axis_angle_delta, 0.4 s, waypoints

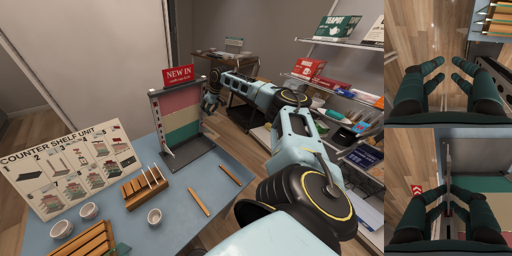R 538 -529 984, 21 0 -98, 4 100 1, 0, tips 19 -6 130, 19 7 131, -19 7 131, -19 -6 130. L 205 499 984, 0 0 -100, 0 -100 0, 12, tips 19 15 131, 19 -14 131, -19 -14 131, -19 14 131. Base. Head -40 40. Camera 117 -55 1386, 59 -49 -64, -64 -77 0

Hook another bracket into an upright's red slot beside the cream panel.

right position: -0.2 0.0 -0.9; rotation: -0.17 -0.98 -0.02 1.0; gripper: 0.0; thumb: 0.0 1.9 -1.1; index: 0.0 -3.1 -2.2; middle: 0.0 -3.2 -2.2; ring: 0.0 2.9 -2.1
left position: 0.0 0.0 0.0; rotation: -0.99 -0.17 -0.01 0.1; gripper: 1.3; thumb: 0.0 0.0 0.0; index: 0.0 0.0 0.0; middle: 0.0 0.0 0.0; ring: 0.0 0.0 0.0
base: 0.0 0.0 0.0
